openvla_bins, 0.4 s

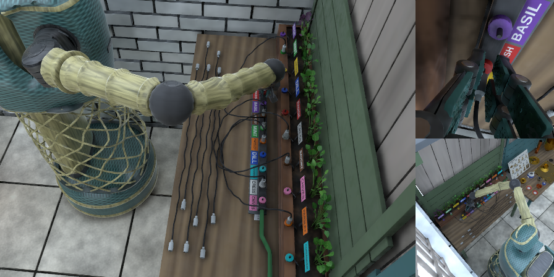R 231 -196 1567, 3 16 99, -100 -7 4, 13. Base. Camera 1246, 0 -57 -82

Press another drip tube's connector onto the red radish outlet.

128 137 140 125 128 128 0 128 128 128
